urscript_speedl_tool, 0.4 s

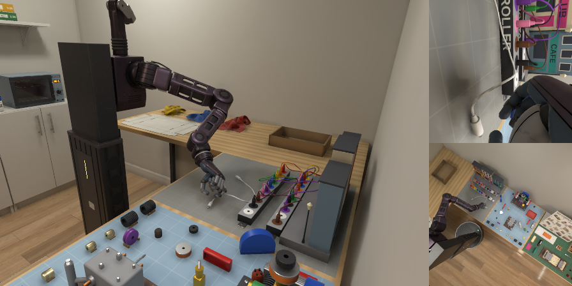R 1 457 731, -23 73 -65, 94 0 -34, 8, tips 14 25 91, 15 54 91, 5 37 63, -8 34 56, -17 33 50. Base. Camera 490, 1 35 94, 100 -3 0

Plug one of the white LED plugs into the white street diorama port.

speedl(in_tool([0.003, 0.000, 0.010, -0.01, 0.00, -0.02]), a=5)
rq_move(230)
set_thumb([0.000, 0.000, 0.000])
set_index([0.000, 0.000, 0.000])
set_middle([0.000, 0.000, 0.000])
set_ring([0.000, 0.000, 0.000])
set_little([0.000, 0.000, 0.000])
set_base([0.000, 0.000, 0.000])
